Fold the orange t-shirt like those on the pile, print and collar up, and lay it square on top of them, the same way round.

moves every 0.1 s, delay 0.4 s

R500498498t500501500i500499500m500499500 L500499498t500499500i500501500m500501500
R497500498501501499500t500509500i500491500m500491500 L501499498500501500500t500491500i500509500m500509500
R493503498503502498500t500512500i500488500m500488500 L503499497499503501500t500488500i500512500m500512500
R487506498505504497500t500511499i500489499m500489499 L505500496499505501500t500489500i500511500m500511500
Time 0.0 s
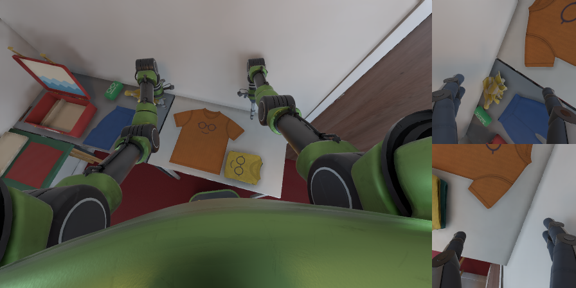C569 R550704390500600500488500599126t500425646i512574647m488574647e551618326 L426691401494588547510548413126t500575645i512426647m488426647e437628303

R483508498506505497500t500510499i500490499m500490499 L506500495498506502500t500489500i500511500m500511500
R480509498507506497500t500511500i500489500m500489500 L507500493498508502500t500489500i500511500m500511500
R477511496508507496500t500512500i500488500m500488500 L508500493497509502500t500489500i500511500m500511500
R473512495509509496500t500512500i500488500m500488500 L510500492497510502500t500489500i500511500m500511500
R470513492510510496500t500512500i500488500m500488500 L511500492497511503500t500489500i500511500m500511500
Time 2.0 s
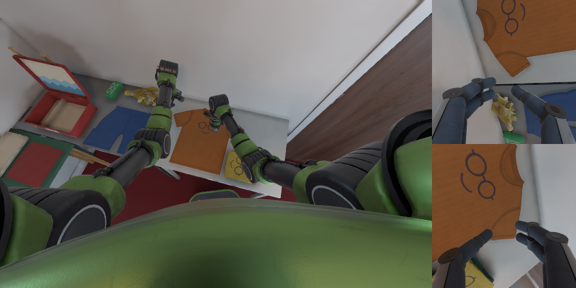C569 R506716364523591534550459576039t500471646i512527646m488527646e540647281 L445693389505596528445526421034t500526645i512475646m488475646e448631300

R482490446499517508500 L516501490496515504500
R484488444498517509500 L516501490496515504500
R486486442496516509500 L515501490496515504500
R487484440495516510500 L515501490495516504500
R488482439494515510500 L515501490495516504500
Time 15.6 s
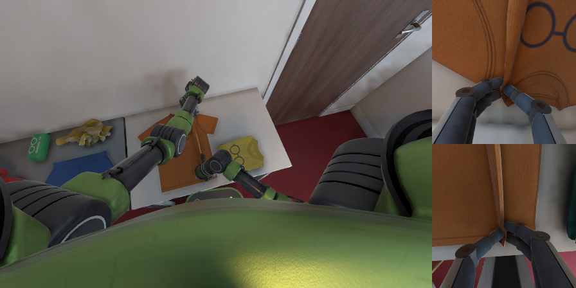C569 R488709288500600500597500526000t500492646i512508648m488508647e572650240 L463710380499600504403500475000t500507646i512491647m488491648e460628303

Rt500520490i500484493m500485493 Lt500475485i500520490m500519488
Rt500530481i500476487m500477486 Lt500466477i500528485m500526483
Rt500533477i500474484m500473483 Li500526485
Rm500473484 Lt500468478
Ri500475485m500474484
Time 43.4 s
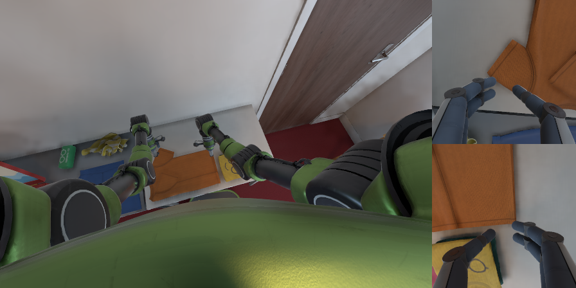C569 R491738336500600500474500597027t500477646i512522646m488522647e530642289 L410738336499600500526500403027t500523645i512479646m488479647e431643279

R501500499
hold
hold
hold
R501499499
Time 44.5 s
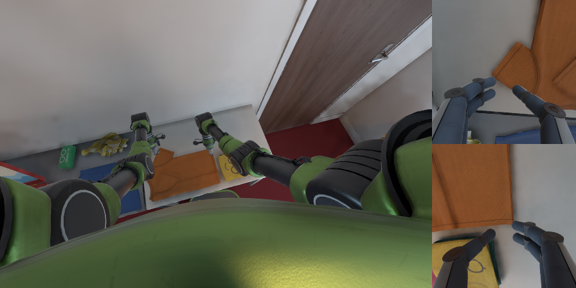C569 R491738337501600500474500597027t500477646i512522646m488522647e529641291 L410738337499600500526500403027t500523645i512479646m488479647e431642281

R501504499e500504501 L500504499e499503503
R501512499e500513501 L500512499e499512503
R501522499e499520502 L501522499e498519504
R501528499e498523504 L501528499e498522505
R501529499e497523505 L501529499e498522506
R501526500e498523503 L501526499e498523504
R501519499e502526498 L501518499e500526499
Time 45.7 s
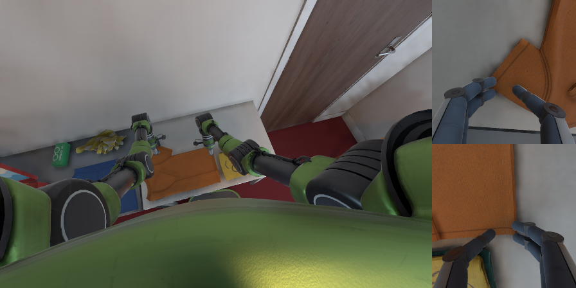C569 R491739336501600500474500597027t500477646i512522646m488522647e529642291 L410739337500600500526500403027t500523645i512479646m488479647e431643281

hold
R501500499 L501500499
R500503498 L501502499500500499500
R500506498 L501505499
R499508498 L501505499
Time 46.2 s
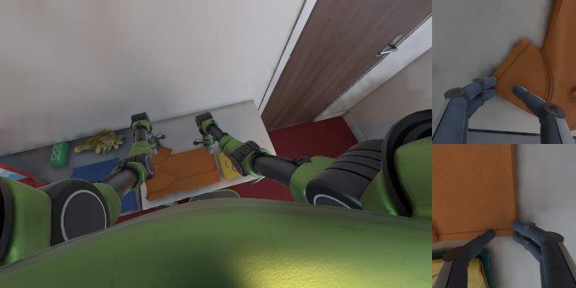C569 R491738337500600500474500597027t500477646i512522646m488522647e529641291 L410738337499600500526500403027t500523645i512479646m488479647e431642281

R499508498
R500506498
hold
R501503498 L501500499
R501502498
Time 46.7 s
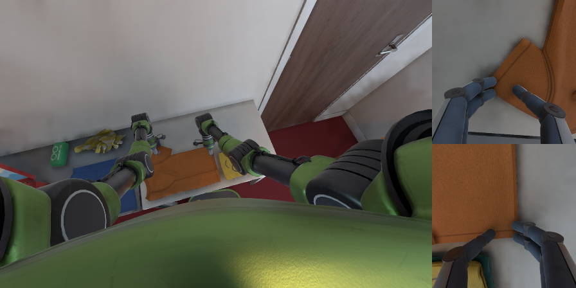C569 R490741336501600500475500597027t500477646i512522646m488522647e527639293 L410740337500600500526500403027t500523645i512479646m488479647e430641283

Ri500501501 L500501500
hold
R501501498 L500501499
hold
L501501499
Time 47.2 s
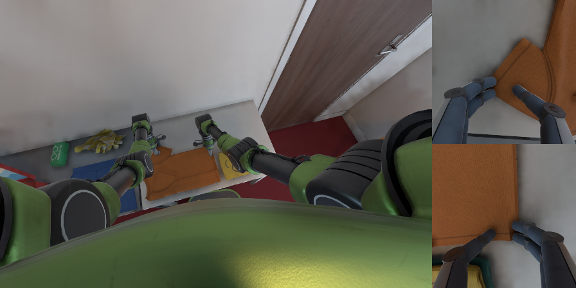C569 R490741337501600500475500597027t500477645i512522646m488522646e527639294 L410741337500600500526500403027t500523645i512479646m488479647e430641284

L501500499
hold
Rt500499500
hold
Ri500502500 Lm500499500
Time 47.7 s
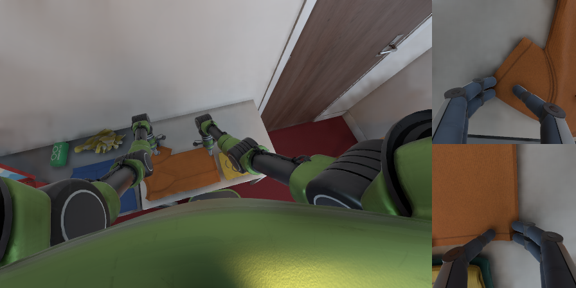C569 R490741336501600500475500597027t500477645i512521647m488522646e527639293 L410741337500600500526500403027t500523645i512479646m488479647e430641284

Rm500501501
L501500499
Ri500502501
L501501499t500501500i500499501
R502502498
hold
Rm500502501
Rt500499501 L501501499
R501501498
hold
Rm500502500 Li500498501m500499501
hold
Lt500501501
Ri500501500
Lm500498500
Rt500505500i500495500m500496500 Lt500495500i500505500m500505500
R502502497m500495500 L501502497t500494500
R502502496t500506500i500495500 L502501496t500494500i500505500m500505500
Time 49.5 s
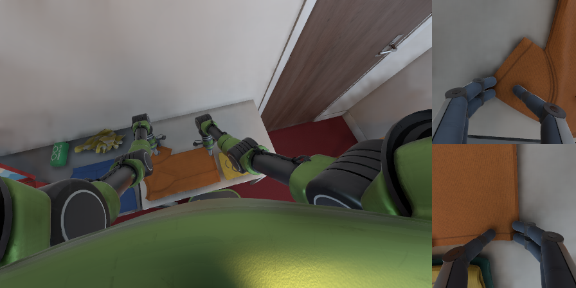C569 R490741337500600500475500597028t500477646i512522647m488523647e527639294 L410741337500600500526500403027t500523646i512479647m488478647e430641284

R503501495t500505500i500495500m500495500 L502501495t500494500i500505500m500505500
R503501495t500505500i500495500m500495500 L502501495t500495500i500505500m500505500
R502502495t500505500i500495500m500495500 Lt500495500i500505500m500505500
R502502495t500505500i500495500m500495500 L501501496t500495500i500505500m500505500
R502502495t500505500i500495500m500495500 L501501495t500495500i500505500m500505500
R502502495t500505500i500495500m500495500 L502502495t500495500i500505500m500505500
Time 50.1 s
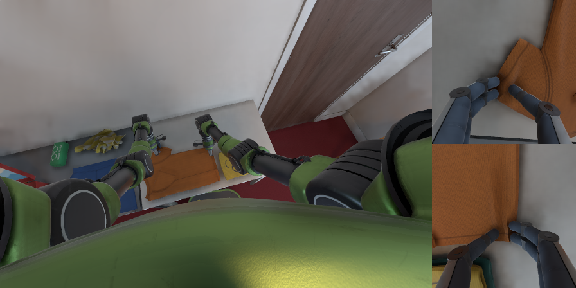C569 R490741336500600500475500597013t500485645i512515647m488516646e528640292 L410741336500600500526500403012t500515646i512486647m488486647e430641283

R502502495t500505500i500495500m500495500 L502502495t500495500i500505500m500505500
R502501495t500504500i500495500m500495500 L502501495t500495500i500505500m500505500
R502502495t500505500i500495500m500495500 L502501495t500495500i500505500m500505500
R502502495t500501500i500494500m500494500 L501502495t500494500i500506500m500506500
Rt500503499i500497499m500497499 Lt500497499i500505499m500503499
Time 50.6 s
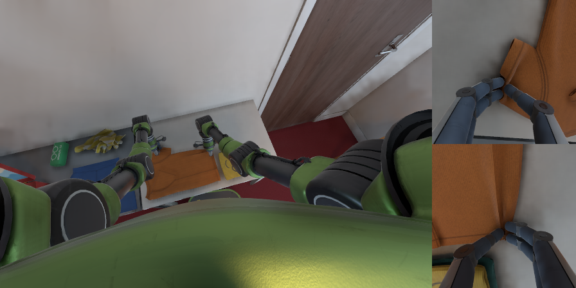C569 R490741334500600500475500597000t500492645i512509647m488509647e529641291 L410741335500600500526500403000t500508646i512493647m488492647e431642281

R503502496500500500500t500517491i500486493m500486493 L501502496t500483491i500514493m500515493
Rt500529482i500477487m500477487 Lt500471481i500524486m500525486
Rt500535475i500471483m500472483 Lt500465474i500530482m500530482
Rt500534476
Lt500467476
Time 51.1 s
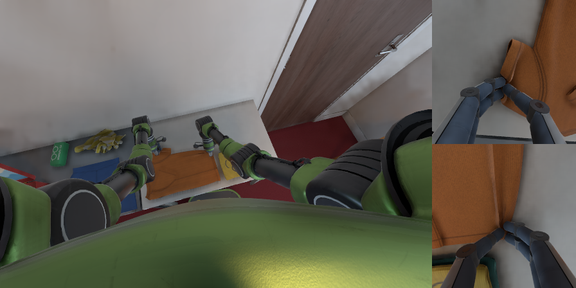C569 R491741333500600500475500597000t500493646i512507647m488507647e529642289 L411741334500600501526500403000t500505646i512494648m488494648e431643279

Rt500533477m500473485 Li500528483
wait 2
Ri500473484 L501498498
R501500498501500500500 L501496498501500500500
R501499498502500500500 L502493497503500501500
R502498498 L502490497504500501500
R502497497503500501500 L502487496504500502500
R502496497503500501500 L502486495504501502500
R502495497503499501500 L503485492505501502500
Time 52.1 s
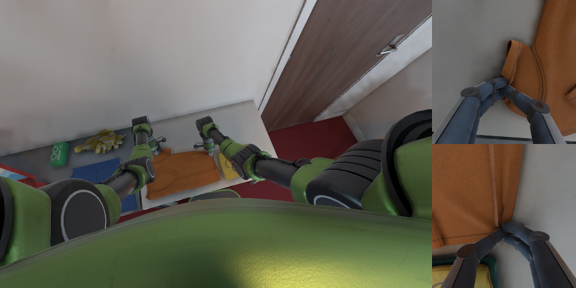C569 R491741333500600501475499597000t500494645i512506647m488506646e531643287 L411741333500600501526501403000t500504645i512496647m488495647e432644277

R501495498504499501500 L503484490506500502500
R502495497504500501500 L504483488507500502500
R501495496505500501500 L504482487507500502500
R502495496505500501500 L505483484508500502500
R502495495506500502500 L505483482509500502500
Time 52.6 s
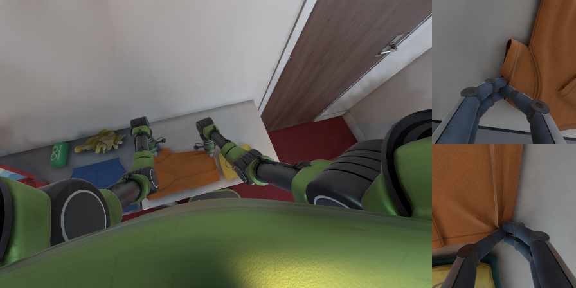C569 R491740332499600505474495596000t500495645i512506647m488505646e533645283 L412735331498600508525508404000t500504645i512496647m488495647e436649266

R502495494506500502500 L506483478510500503500
R502495493506500502500 L507483475510500503500
R502495492507500502500 L508484471510500503500
R503495491507500502500 L509485469510500503500
R503496492507500502500 L509488469511500503500
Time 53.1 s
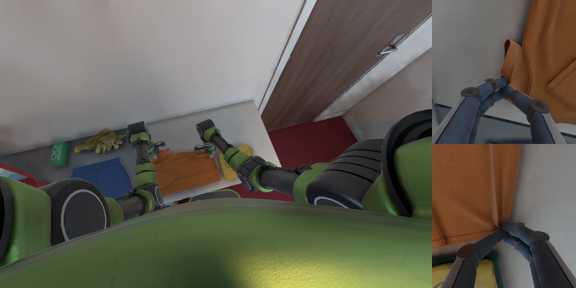C569 R492738331497599512474487596000t500495645i512506647m488505646e538648276 L413728326495598520525520405000t500504645i512496647m488495647e442652250

R503497492507500502500 L509492469510500503500
R503499492506500502500 L509497469508500502500
R503500492506500502500 L509501469
R502500492506500501500 L508504469503500501500
R502501492506500501500 L507506473
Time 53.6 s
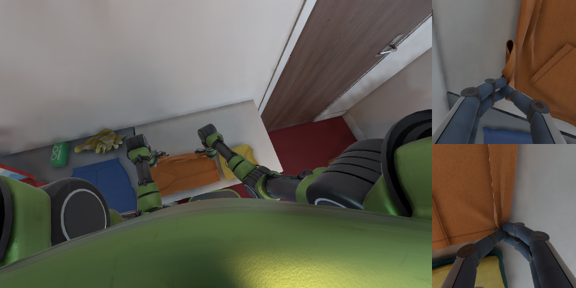C569 R492736328494597522475477594000t500495645i512506647m488505646e543651268 L416722314491593535524536410000t500504645i512496647m488495647e450652229

R502501493505500501500 L505505482
R502501493505500502500
L501500497
R501500497
hold
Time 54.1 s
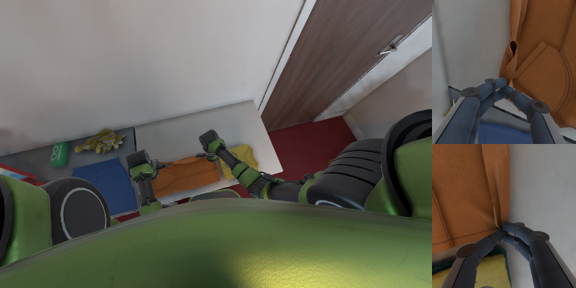C569 R493736326492595531475468592000t500495645i512506647m488505646e548652262 L419723301489591540523542412000t500504645i512496647m488496647e456649216

R501500499
hold
hold
hold
R500500499501500500500 L501501497499500500500
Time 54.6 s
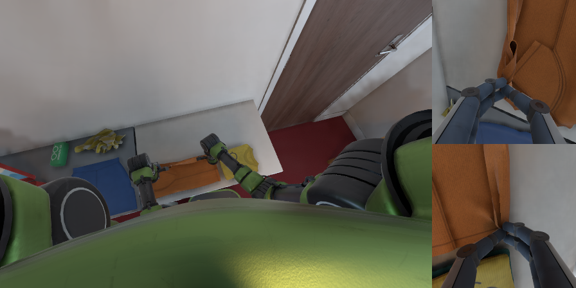C569 R493736324491594534476465590000t500495645i512506647m488505646e549652260 L420723300489591540523542412000t500504645i512496647m488496647e456648216

R500500498 L502502494497500499500
R501500497502500500500 L503504490495500498500
R501500497503500501500 L503505488494500498500
R501501497503500501500 L503507486492500498500
R501501496504500501500 L504508485492500498500
R501501496504500501500 L504509485491500498500
R501501497504500501500 L504510485491500498500
R501501497503500501500 L504511486493500498500
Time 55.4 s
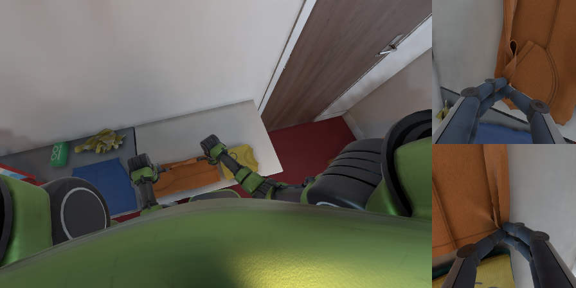C569 R493737324491593537476462590000t500495645i512506647m488505646e551652258 L421725297491593535524536410000t500504645i512496647m488495647e456649216

R501502497503500501500 L504511486495500498500
R501502496503500501500 L504512486497500499500
L504513487497500499500
R501501497503500501500 L503513488
R501501498 L503512490498500500500
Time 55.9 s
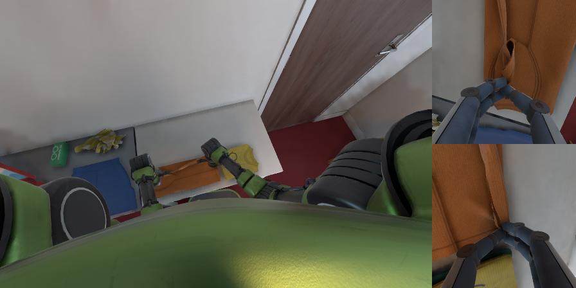C569 R494737323490591541477458588000t500495645i512506647m488505646e552653256 L422729291494597524525525406000t500504645i512496647m488495647e455649218

R501501498 L502510492498500500500
R501501498501500500500 L502508494
hold
R501500499501500500500
hold
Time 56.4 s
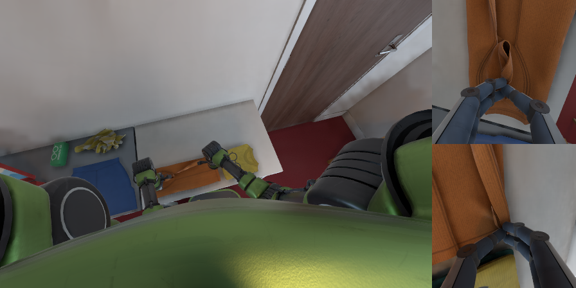C568 R494738322488589545477454586000t500495645i512506647m488505646e554653254 L424735286495598520525520405000t500504645i512496647m488495647e456649217

hold
hold
hold
L500500499
hold
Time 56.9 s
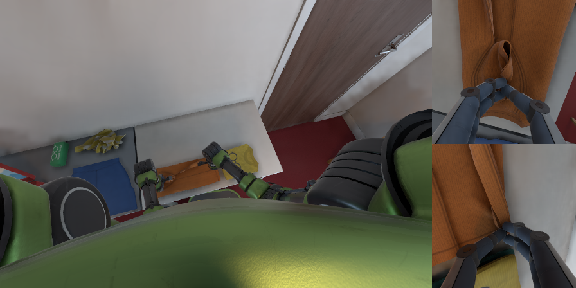C569 R494738322488588545477453585000t500495645i512506647m488505646e555653254 L424737284495598518525519405000t500504645i512496647m488495647e456649217

hold
L500500500
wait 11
Rt500526483i500479488m500480489 Lt500474482i500522487m500522487
Rt500506494i500497496m500498496 Lt500495494i500503495m500503495
Rt500485500i500514500m500516500 Lt500517500i500484499m500484499
Rt500479501i500519501m500520501 Lt500523501i500480500m500479500
Rt500478502i500520501m500521501 Lt500525502i500479501m500479501
Rt500489501i500510501m500510501 Lt500511501i500489501m500490501
Rt500497500i500503500m500503500 Lt500502500i500496500
hold
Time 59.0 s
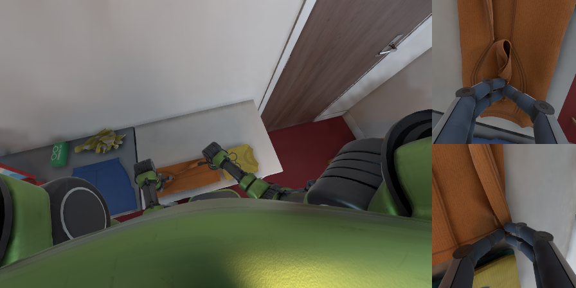C569 R494738322488588545477453585015t500484645i512516646m488516646e555653254 L424737285495598518525519405015t500516645i512485646m488484646e456649217

R500500499499500500500t500505499i500496499m500497500 L501500498i500501500m500501500
R500499498498500500500t500510497i500492498m500493498 L501500497499500500500
R501499497497500499500t500512497i500490498m500491498 L501500496498500499500
R501499496495500499500t500496501i500503501m500502501 L501499495497500499500
R501499495494500499500 L501499494497500499500
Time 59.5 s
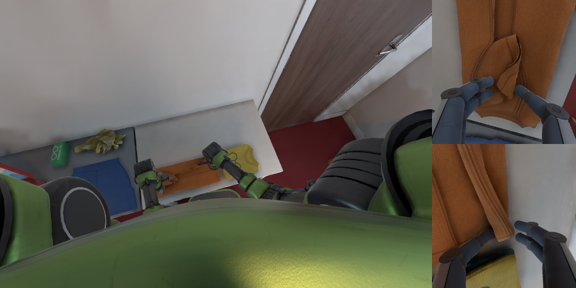C569 R494738322488588545477453585034t500474645i512525646m488526646e555653254 L424737285495598518525519405035t500527645i512474646m488474646e456649217

R501499495493500499500 L502499494497500499500
R501499495493499498500m500502500 L502500494497500499500
R501499496493499498500 L502500494497500499500
R501499495493500498500 L502500494497500499500
R502499495494500499500 L502499494497500499500
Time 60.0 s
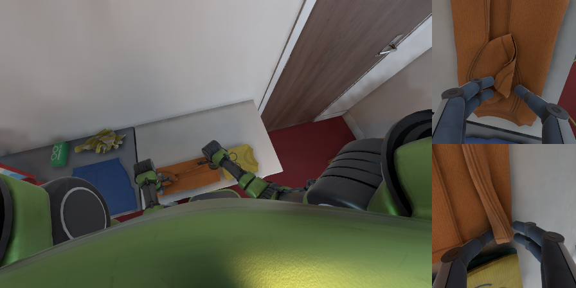C569 R494738320490592539477460589032t500475645i512524647m488524647e553653255 L424737282496599515525515404034t500526645i512475646m488475646e456649218

R502499496495500499500 L502499494497500500500
R501499497495500499500 L501499495497500500500
R500499497 L501500496
hold
hold
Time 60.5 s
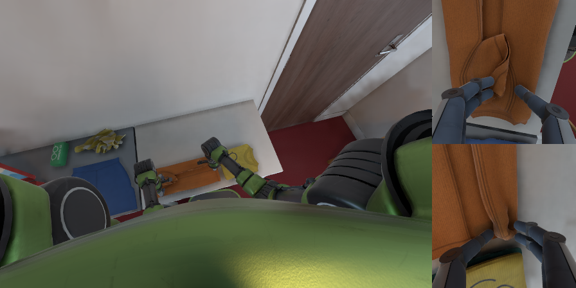C569 R495738318492595529475469592034t500474645i512525647m488525646e551653257 L425737280498599510526510404034t500526645i512475646m488475646e455649218

R501500499
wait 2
R501500499499500500500 L501499498500501500500
R501500498498500499500 L501499497499502499500
R501499496496500499500 L501499494498505499500
R502499494494500498500 L501499492497507499500
R502499493493500498500 L501499490497509500500
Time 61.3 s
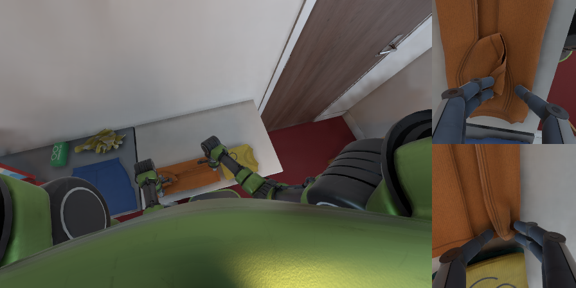C569 R495738317492596526475472593034t500474645i512525647m488525646e550652258 L425737279498600508526509404034t500526645i512475646m488475646e455649218

R502499493492500498500 L502499490496509499500
R502499493491500498500 L502499489496510499500
R503500493491500497500 L502499489496510499500
R503500493491500497500 L502499489496510500500
R502500492492500497500 L501499489496510500500
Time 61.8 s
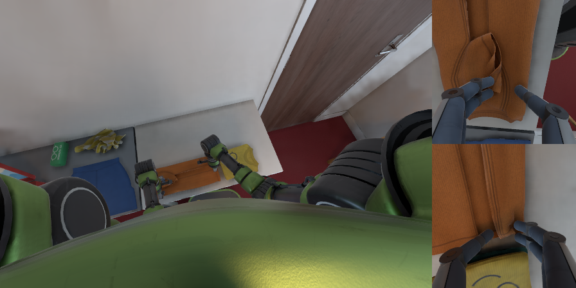C569 R496738315495598519475480595034t500474645i512525647m488525646e549652261 L425736276499600505517505402034t500526645i512475646m488475646e455649217

R502499493492500498500 L501499490496509499500
R502500492492500498500 L501499490497509499500
R502499494493500498500 L502499491497508499500
R502500495494500498500 L502499492498507500500
hold
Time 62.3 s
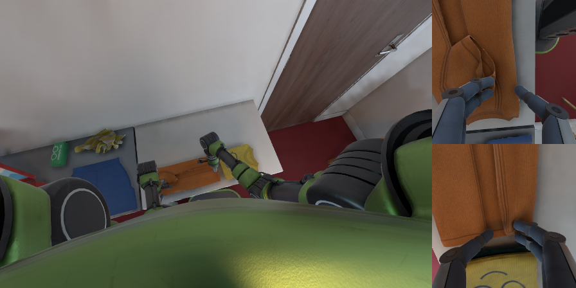C569 R497738312499600506474494596034t500474645i512525647m488525646e546652264 L426736272501600499502499400034t500526645i512475646m488475646e455649215

R501500498 L501500497499502500500
hold
hold
hold
R500496499 L500496499
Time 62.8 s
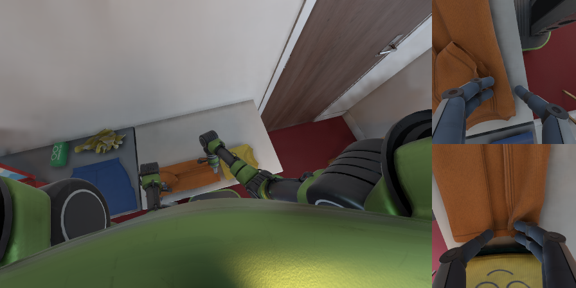C569 R497738310501600497474503597034t500474645i512525647m488525646e544651267 L427736269501600495492495400034t500526645i512475646m488475646e455648214

R500489499e500491500 L500489499e501491499
R501480499e500482500 L500480499e501482499
R501473499e500475500 L501473499e500475499
R501472499e500474500 L501472499e500473499
R500475499e499474501 L501475499e500474500
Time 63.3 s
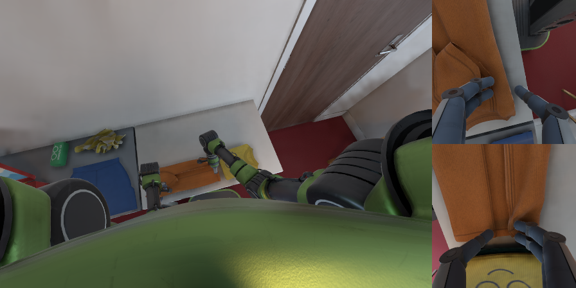C569 R497737310501600497474503597034t500474645i512525647m488525646e544651266 L427735268502600494491495401034t500526645i512475646m488475646e455648214

R500483499e499479502 L500483500e500480502
L500492500
hold
hold
hold
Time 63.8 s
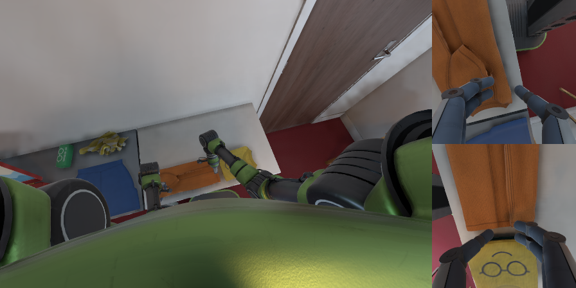C568 R497737310501600497474503597034t500474645i512525647m488525646e544651267 L427735268502600495491495401034t500526645i512475646m488475646e455648214

hold
B499504500
B496515500
B492530500
B489541500
B488546500
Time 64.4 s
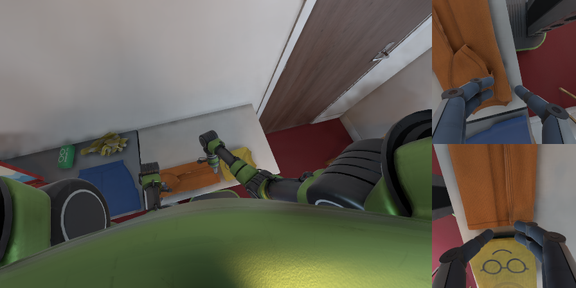C569 R497738310501600497474503597034t500474645i512525647m488525646e543651266 L426736269502600494491495401034t500526645i512475646m488475646e454648214

B489542500
B492531500
B496515500
hold
hold
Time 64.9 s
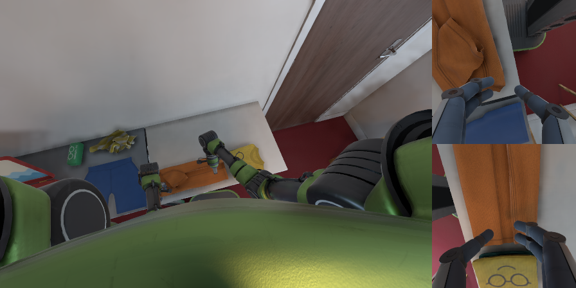C568 R497738309501600497474503597034t500474645i512525647m488525646e542651266 L426736268502600495491495401034t500526645i512475646m488475646e453648214

hold
hold
hold
hold
hold
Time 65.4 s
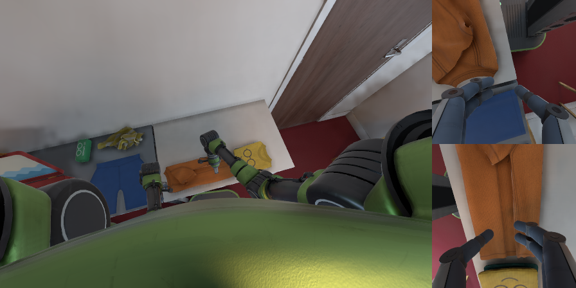C569 R497738309501600497474503597034t500474645i512525647m488525646e543651266 L427736268501600494491494401034t500526645i512475646m488475646e453648214

hold
hold
hold
hold
hold
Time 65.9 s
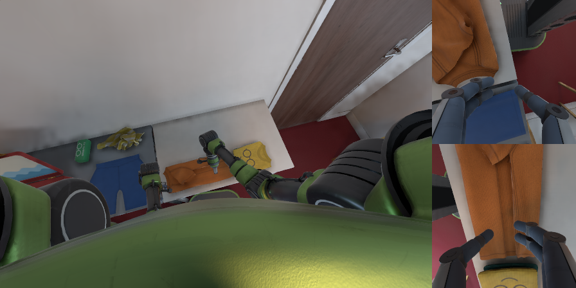C568 R498738310501600497474503597034t500474645i512525647m488525646e545651267 L427736269502600495491495401034t500526645i512475646m488475646e456648215

R497500500502502499500i500499500 L499501501501498500500
R495501501503503499500t500507498i500494498m500495499 L499501504502496501500t500492498i500505499m500506499
R493502502505505499500t500502500i500498500m500498500 L500502508503493502500t500498500i500502500m500502500
R492503503506506499500t500508498i500493499m500493499 L500502510504492502500t500491497i500507498m500507498
R490503504507508498500t500498501i500501501m500500501 L500503512505490502500t500502501i500499501m500499501
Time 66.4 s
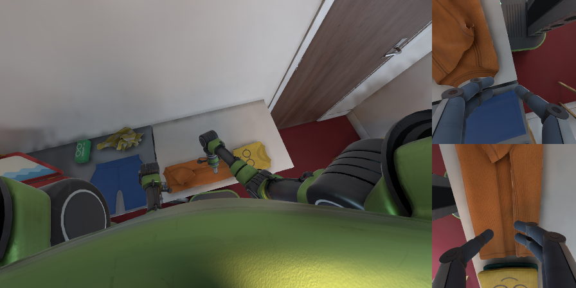C569 R497738310501600497474503597034t500474645i512525647m488525646e544651267 L426736269502600495491495401034t500526645i512475646m488475646e454648214

R488503504508509498500 L499503513505489503500
R485502504509510498500 L499503514506487503500
R484502503509512498500 L498503516506485503500m500499500
R482502502510514499500i500501500m500501500 L498503517507483503500
R481502501510515499500 L498503518507481503500
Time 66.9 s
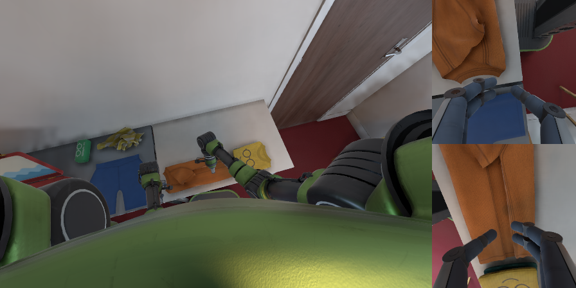C569 R494739311504600505483496598025t500478644i512520646m488521646e543651267 L426737273499600500503500400025t500521644i512479646m488479646e454649216

R480502500510516500500 L498503518506480503500
R479501499509516500500 L498502518506480502500
R479501496509517501500 L497502518505479502500
R478500495508517502500 L497501517505479502500
R478499493507518503500 L498501516505479501500
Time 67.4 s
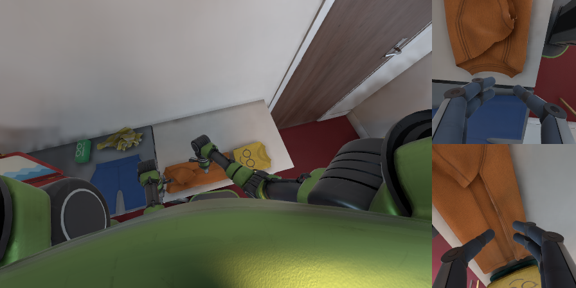C569 R486740313509598518502481598030t500476645i512523647m488523647e541651266 L425739281493599508527510404030t500524645i512477647m488477647e454650219

R477499492506518503500 L498500516504479501500
R477499490505518504500 L499500515504478500500
R477499489505518504500 L499500514503478500500
R477498487504518505500 L499500513503478499500
R477498485503518505500 L499499513502478499500
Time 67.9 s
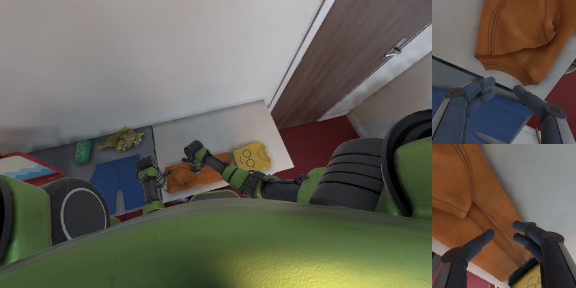C569 R476740312514595527528470591030t500476645i512523647m488523647e539651265 L424740289487598512555518418030t500524645i512477647m488477647e453650223

R477498483502518506500 L500499512502478499500
R477499482501518506500 L501499512501478498500
R476499480500518507500 L502499511501478497500
R476498479499518507500 L502498511500478497500
R475497477498518508500 L502497511500478496500
